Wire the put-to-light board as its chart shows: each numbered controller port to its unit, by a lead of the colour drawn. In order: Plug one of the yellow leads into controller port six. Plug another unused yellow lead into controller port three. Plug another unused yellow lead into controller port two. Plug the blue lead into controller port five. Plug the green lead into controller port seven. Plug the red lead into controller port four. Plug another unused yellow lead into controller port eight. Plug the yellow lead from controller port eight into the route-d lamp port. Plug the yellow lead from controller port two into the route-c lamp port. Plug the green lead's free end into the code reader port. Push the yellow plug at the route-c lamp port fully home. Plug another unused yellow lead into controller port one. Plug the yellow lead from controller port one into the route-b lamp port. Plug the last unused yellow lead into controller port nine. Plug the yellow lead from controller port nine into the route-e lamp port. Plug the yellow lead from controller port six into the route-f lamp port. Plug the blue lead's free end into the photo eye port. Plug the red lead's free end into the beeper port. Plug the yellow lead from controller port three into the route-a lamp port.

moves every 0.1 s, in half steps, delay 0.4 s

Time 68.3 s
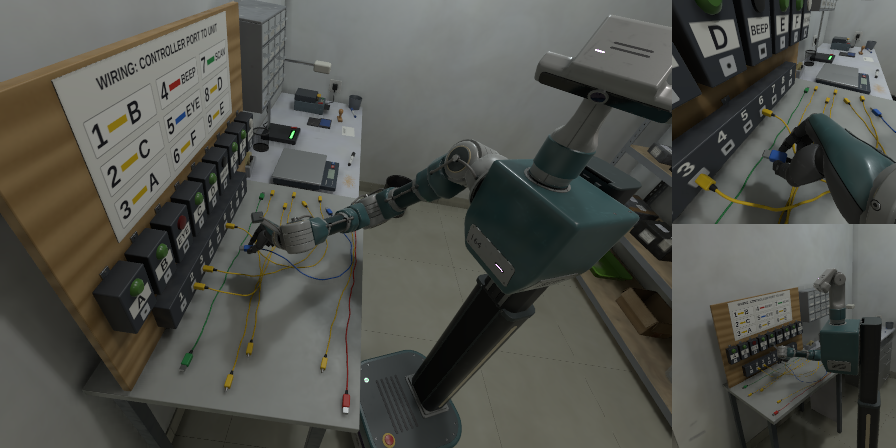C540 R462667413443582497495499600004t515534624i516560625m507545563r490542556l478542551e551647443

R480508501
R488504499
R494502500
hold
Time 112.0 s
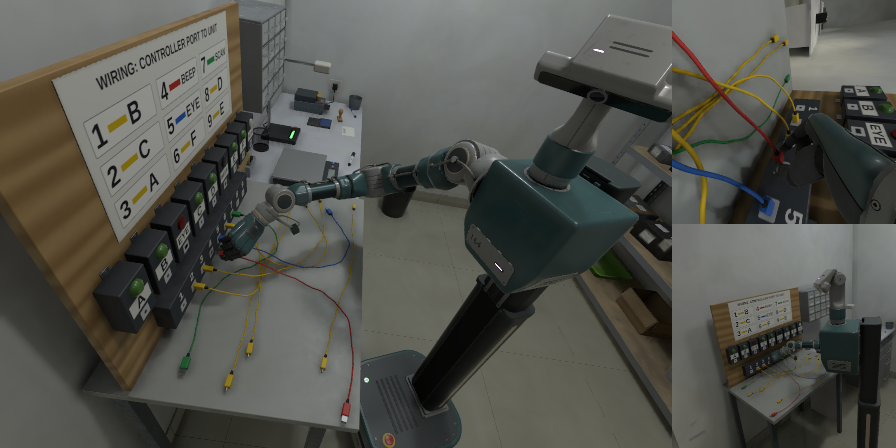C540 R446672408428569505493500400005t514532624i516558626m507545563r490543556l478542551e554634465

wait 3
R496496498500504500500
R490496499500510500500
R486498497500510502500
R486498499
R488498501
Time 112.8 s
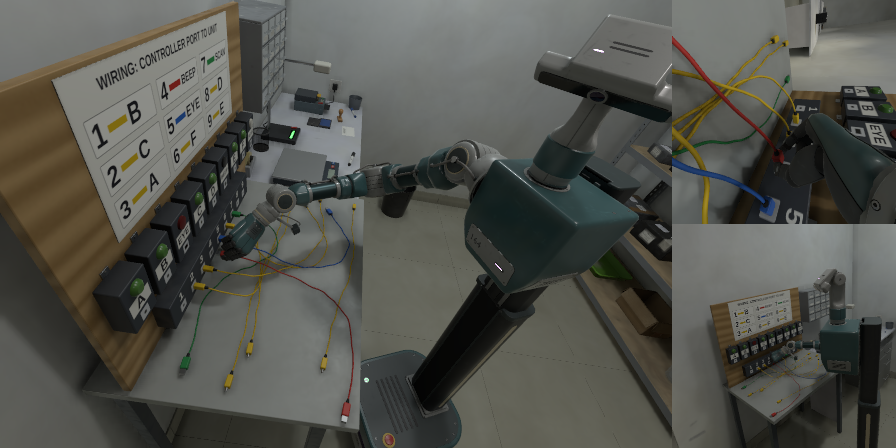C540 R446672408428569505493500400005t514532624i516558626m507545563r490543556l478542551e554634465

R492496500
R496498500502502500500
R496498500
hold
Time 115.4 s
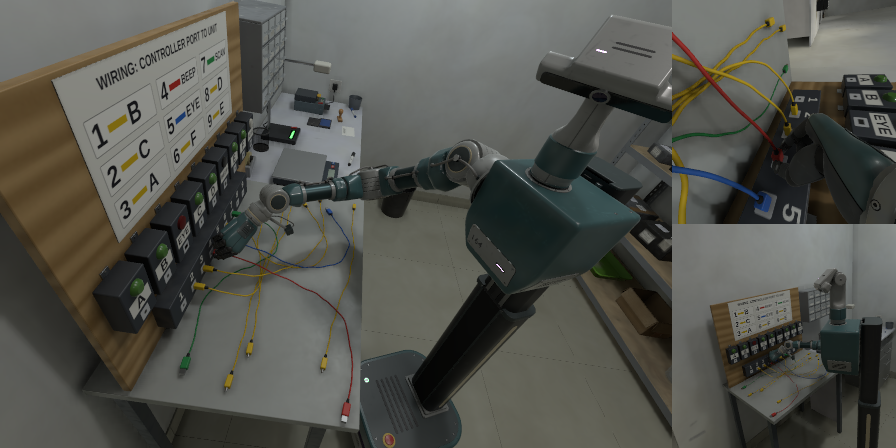C540 R441672408428569509488500401003t516533624i517558626m507545563r490543556l478542551e551634462

R502496498t500499500i500499500
Ri500501500
R502498498t500499500i500501500
R510500499500500506500t500499500i500502500
R518502497501498512500t500498500i500502500
R524504497503496516500t499496499i499505499m500499504r500498504l500499503
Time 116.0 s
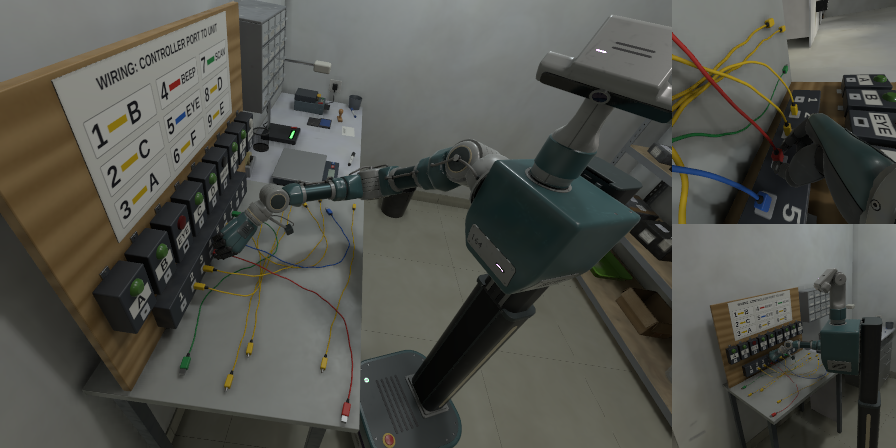C540 R441672408428569508488500401006t516532625i516560626m507545563r490543556l478542551e551634462

R524504497503494516500t499497500r500499503
R524504497503494516500t499499500i499503500m500498508r500498507l501498506
R520504499501496514500m500500504r500500504l500499504
R514502497501498510500r500500504l500500503
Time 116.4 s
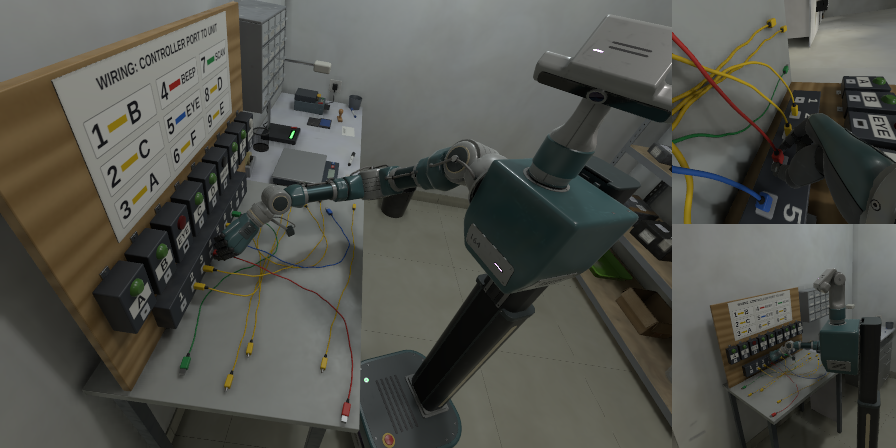C540 R443672408425565508489499401009t516530625i517562626m507545563r490543556l478542551e554635464

Rm500500502r500500502l500500502
R504498498m500499504r500500502
hold
Rt500503500i500496500m499501503r500499502l501499502
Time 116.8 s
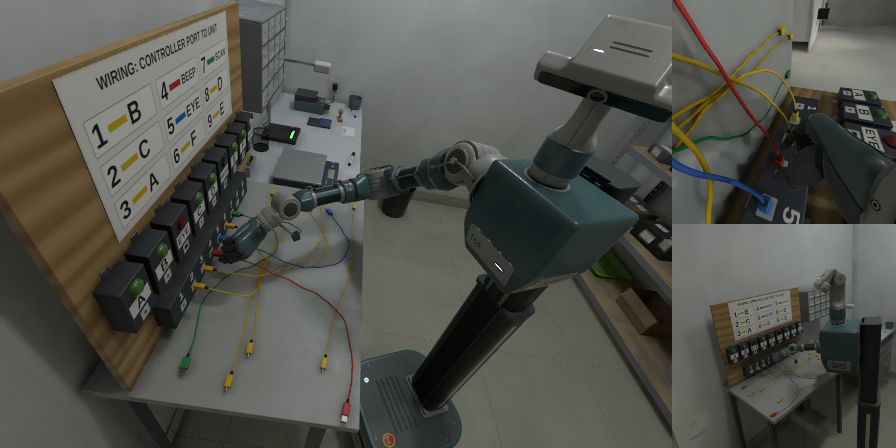C540 R446673408418557506492500400012t515528624i516566626m507543570r490541562l478540556e559636466

R502498496t500505500i500494500
Rt500505500i500493500
Rt500505500i500494500
Rt500505500
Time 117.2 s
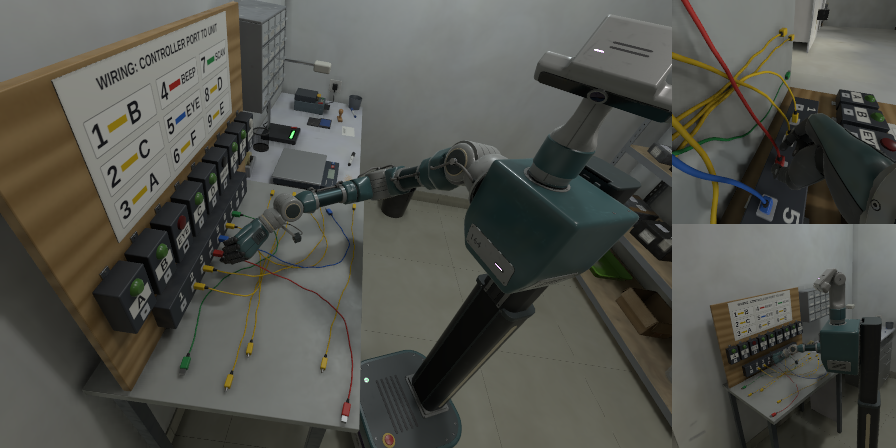C540 R447673408418556506492500400011t515528624i516566626m507542573r490541564l478540558e559636466

Rt500506498i501492497m500500499l500500499
Rt500506498i501492497m500500497r500500498l500501498
R500496500t501508497i502490497r500500497l500500497
R496496500t500508498i501492498m500500497
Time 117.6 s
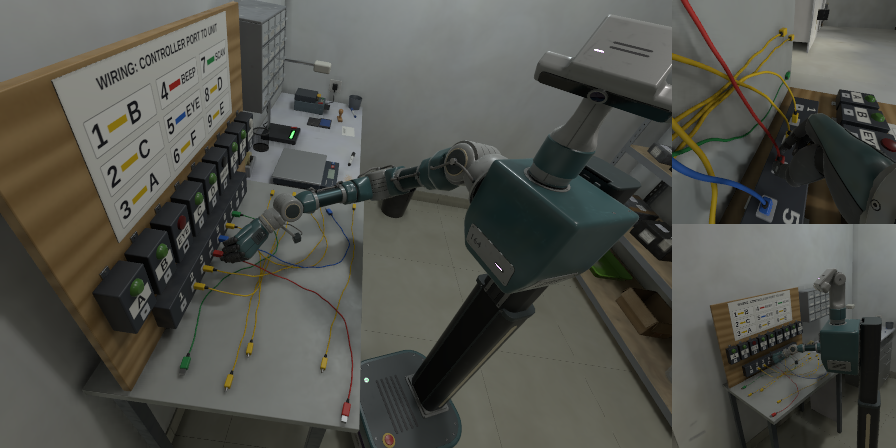C540 R446673408418556506492500400003t515533625i516559626m506544574r490540566l479539560e559636466

R492496502t500508498i501492498m500500497r500500497l500500498
R490496505t500509497i501491497m500500497l500501498
Rt500510497i502490497m500500497r500501498
R490496505t500512496i502489496r500501498l500501498
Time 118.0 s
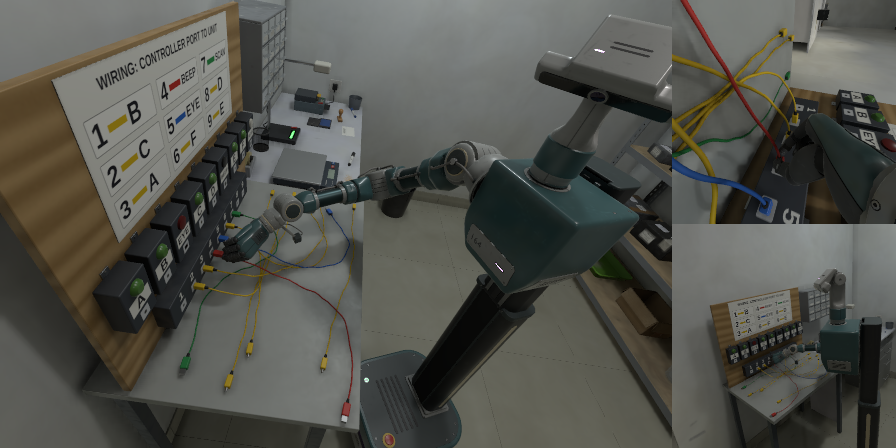C540 R447673408418557506492500400000t516536624i516555625m506544572r490540564l479539557e559636466

Rt500513496i502488495m500500497r500501498
Rt499511497i501490496m500500497r500500497l501501498
Rt500508498i501493498r500501497l501501498
Rt499506498i500495498m500501498l500501498
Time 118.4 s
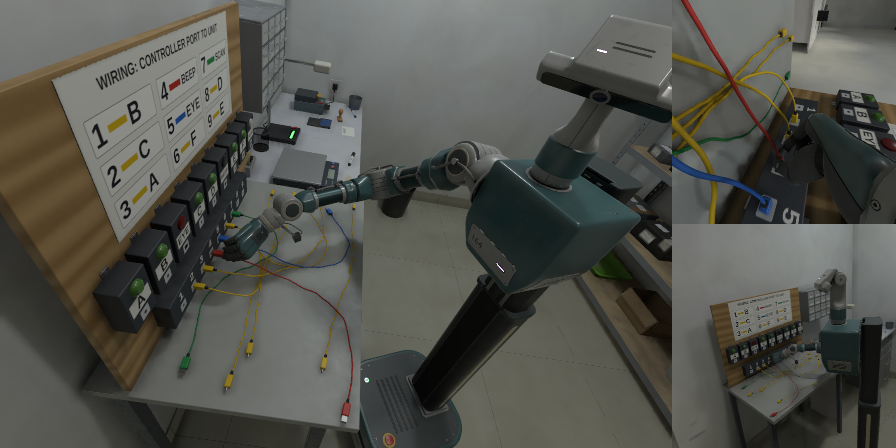C540 R446673408418557506493500400000t516536624i517553625m506544568r490541561l478540555e558636466

Rt499507498i501494498m501500500r499501500l500500499
R486496503t500517494i502485493l500499501
R484496505t501520493i503481492
R482494505t501521492i504480491
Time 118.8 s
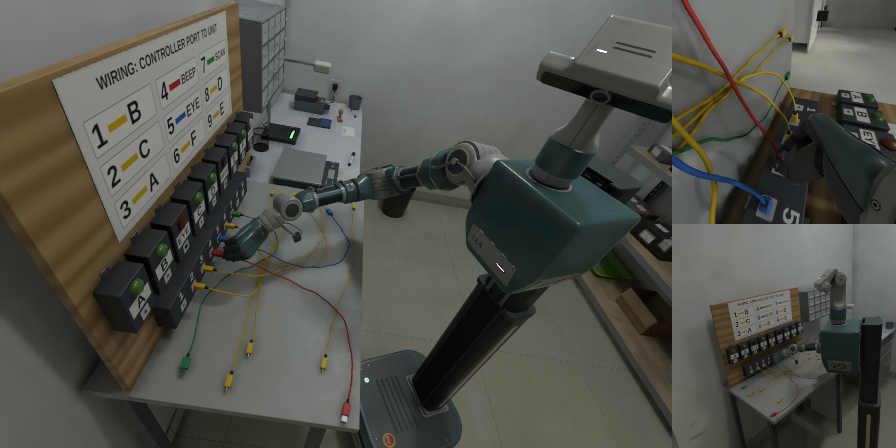C540 R446673408418557506493500400000t516536624i517553625m506545565r490542557l479541552e558635466

R480494505t501522491
R480496505t500523490i502478489r500500499l500501499
hold
Rt501525489i504476488m499500499
hold
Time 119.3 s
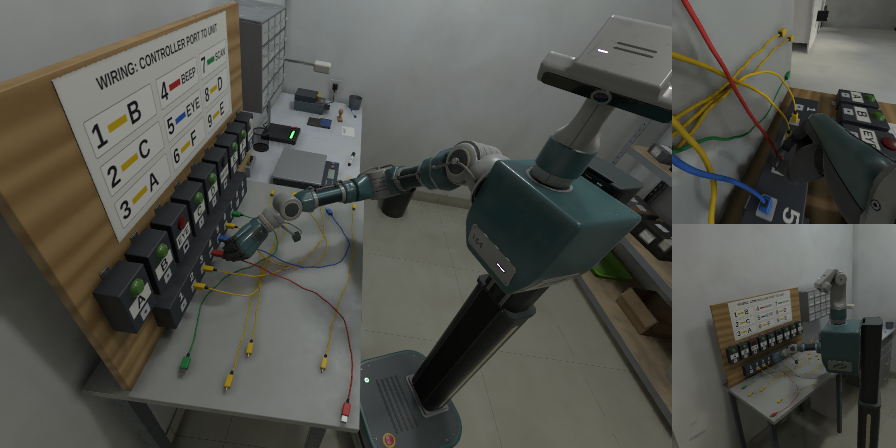C540 R446673408418557506493500400000t518537624i518553625m507544565r490542558l478540553e558635466

Rt501527488i504474486m500501498r500501499
hold
Rt501528487i504473485l500500499
R486494503
R492494500
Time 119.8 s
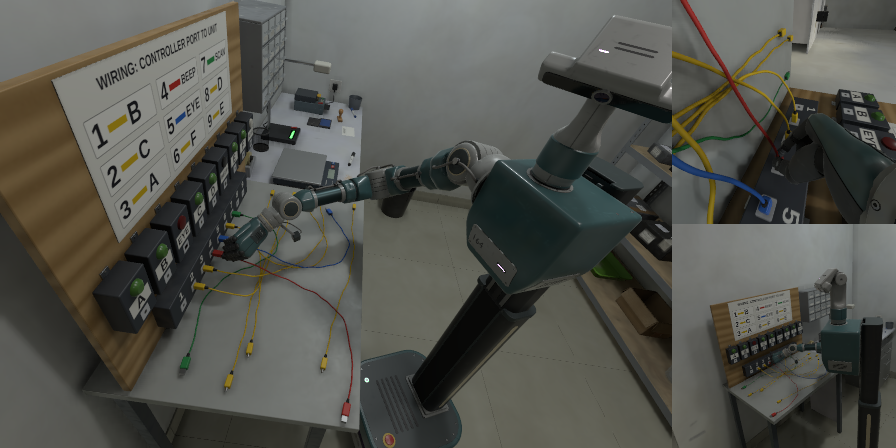C540 R446673408418558505493500400000t517538624i517553625m506545564r490543557l478541552e558635466

R496496498
R500496498
R500496498
hold
R496496500
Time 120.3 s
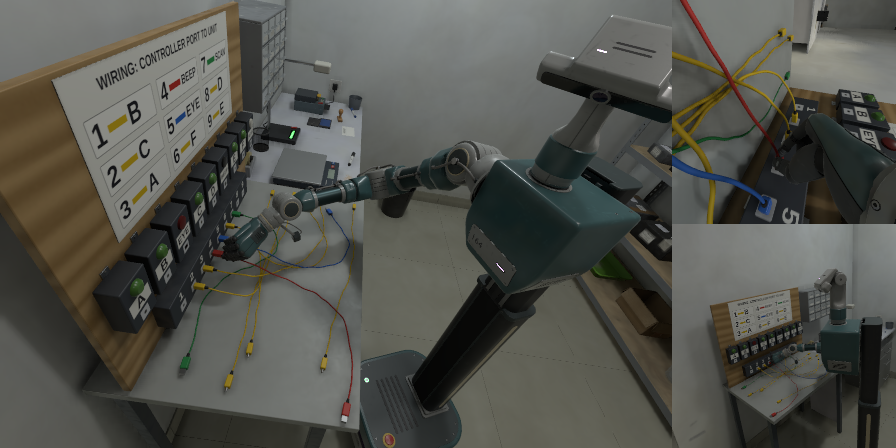C540 R446673408418557506493500400000t517538624i517553625m507545563r490543557l478541551e558635466

R494496500
R490494503
R488494503
R484494505
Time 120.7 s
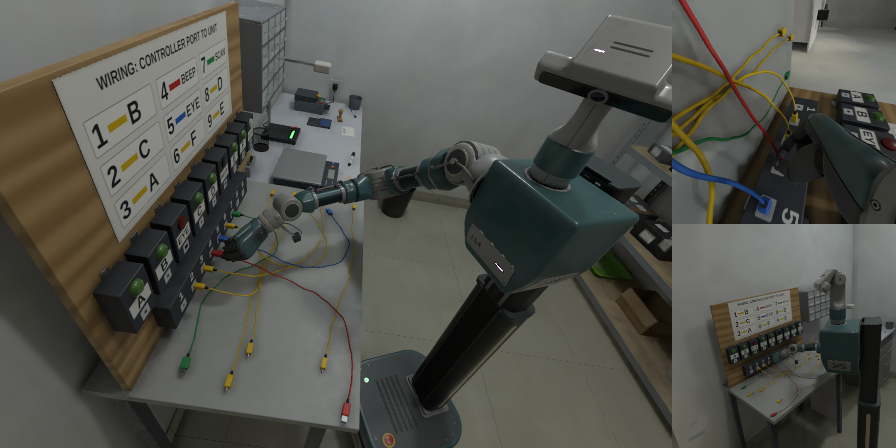C540 R446673408418557506492500400000t517538624i517553625m507545563r490543557l478541551e558636466

R482494505
R478494505
R476494505
R476494507
